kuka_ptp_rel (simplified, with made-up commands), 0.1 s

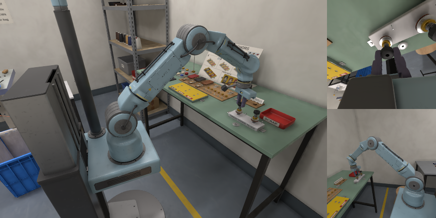R joints 1 43 1 79 -20 68 -13, 658 0 937, 0 -1 -100, -8 -100 1, 24. Torso joints 484. Base. Camera 24 -607 1386, 29 81 -52, 93 -35 -3

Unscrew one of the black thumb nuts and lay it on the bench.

PTP_REL {A1 1.96, A2 -0.07, A3 3.08, A4 0.46, A5 -2.13, A6 0.02, A7 -10.73}
GRIP(14.7)
